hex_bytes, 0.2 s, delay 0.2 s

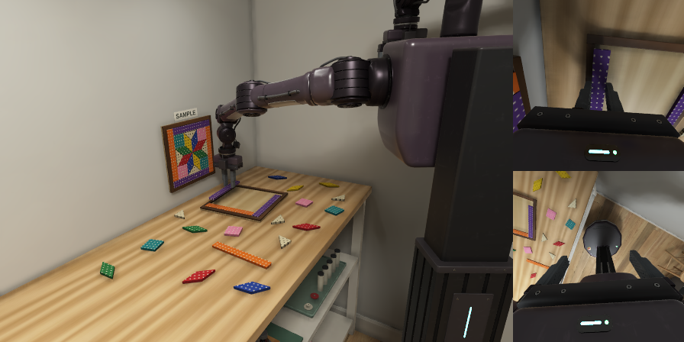R 435 57 1016, 0 100 0, 100 0 -6, 110. L -128 481 1222, 0 100 -1, 89 0 -46, 24. Base. Camera 528, -1 33 94, 100 4 0

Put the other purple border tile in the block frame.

80080080080080080000081C80B851800800800FF7800800800
